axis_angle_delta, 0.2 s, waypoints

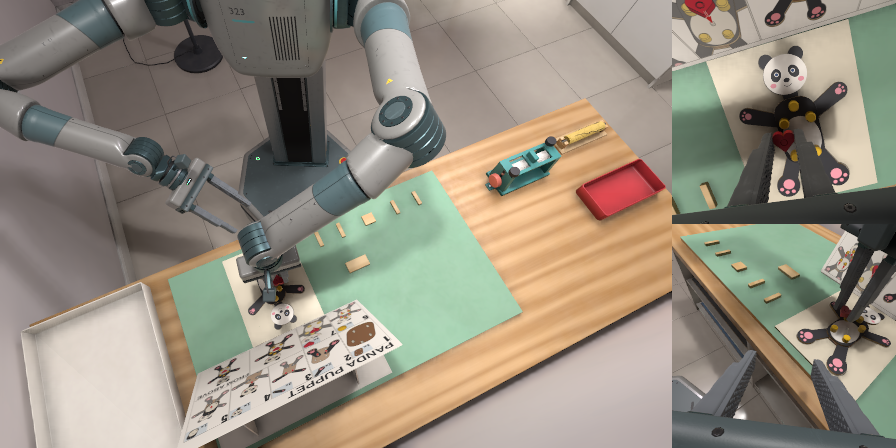R 487 -77 86, 25 73 -64, 95 -32 0, 70. L 645 36 59, 0 0 -100, 34 -94 0, 26. Base. Camera 893 181 1005, -39 0 -92, -4 100 1

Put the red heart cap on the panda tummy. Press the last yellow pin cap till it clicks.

right position: 0.0 0.1 0.0; rotation: -0.34 0.62 0.71 0.6
left position: 0.3 -2.4 -0.5; rotation: 0.01 0.01 1.00 6.0; gripper: 1.6
base: 0.0 0.0 0.0
